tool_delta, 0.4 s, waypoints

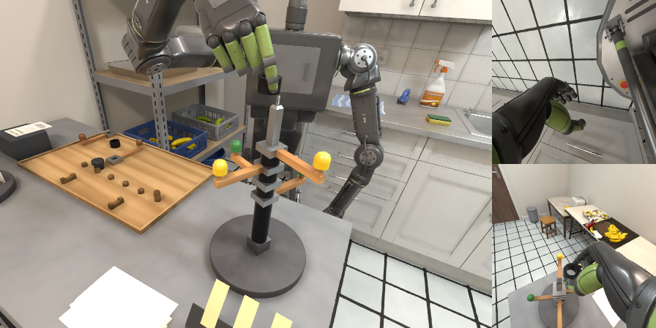R 37 80 377, 47 88 8, 22 -3 -98, 17, tips 17 25 124, 15 69 125, 6 45 63, -10 43 55, -22 42 51. L 440 866 881, 11 49 86, -36 -79 50, 50, tips 15 -14 125, 21 -79 126, 4 -80 125, -12 -80 122, -28 -82 109. Base. Camera 1327, 4 51 86, 100 -7 0

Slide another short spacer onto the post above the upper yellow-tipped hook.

R511491510499500500485t501513497i502487496m500500500r500500500l500500500 L500500500500500500499t500501500i500500500m500501500r500500500l500500500 B500500500
